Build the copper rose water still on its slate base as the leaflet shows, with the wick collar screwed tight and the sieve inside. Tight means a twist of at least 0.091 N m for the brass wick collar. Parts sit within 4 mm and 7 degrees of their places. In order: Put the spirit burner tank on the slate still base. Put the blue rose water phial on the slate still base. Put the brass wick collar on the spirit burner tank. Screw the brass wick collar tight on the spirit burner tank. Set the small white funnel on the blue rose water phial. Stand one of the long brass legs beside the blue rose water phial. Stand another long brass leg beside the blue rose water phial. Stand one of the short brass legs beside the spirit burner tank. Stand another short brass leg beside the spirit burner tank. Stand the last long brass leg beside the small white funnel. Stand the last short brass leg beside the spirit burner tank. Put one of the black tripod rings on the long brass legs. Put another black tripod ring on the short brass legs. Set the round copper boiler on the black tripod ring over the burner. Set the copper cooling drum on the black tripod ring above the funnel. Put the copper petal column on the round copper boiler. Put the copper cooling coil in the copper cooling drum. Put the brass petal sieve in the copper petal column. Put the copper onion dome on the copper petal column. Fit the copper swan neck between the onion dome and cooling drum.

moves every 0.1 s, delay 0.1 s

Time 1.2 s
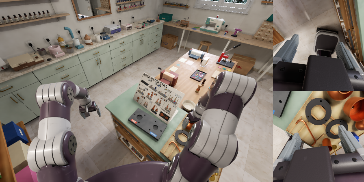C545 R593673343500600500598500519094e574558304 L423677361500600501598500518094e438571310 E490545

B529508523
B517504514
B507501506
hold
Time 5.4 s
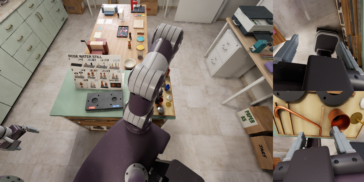C560 R536690339500600500599500517068e534564332 L353671269500600500556500583094e396566244 E445560

R530514478501519500500
R526513480501516500500
R521511484500513500500
R513506492
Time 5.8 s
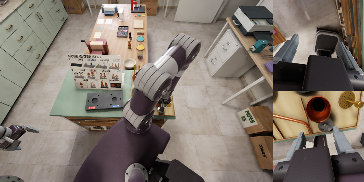C560 R547696331499600501600501494068e545568328 L353671269500600500556500583094e396566244 E445560

R504501497500502499500
R501499500
hold
hold
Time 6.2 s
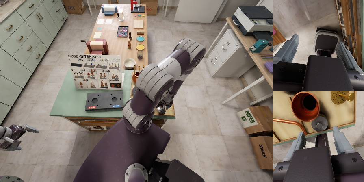C560 R550698329500600501599500487068e548570326 L353671269499600500556500583094e396566244 E445560

hold
R501499499
hold
hold
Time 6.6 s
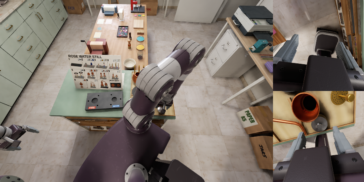C560 R550697329500600501599500487068e548570326 L353671269499600500556500583094e396566244 E445560

hold
R501509499499501500500
R503520499
R502526500
R501526499
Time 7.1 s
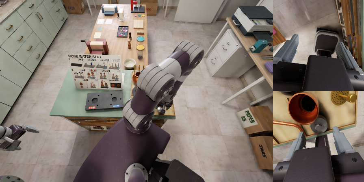C560 R551702330500600500599500486068e549575328 L353671269499600500556500583094e396566244 E445560

R500521499
R500515499
R500507499
hold
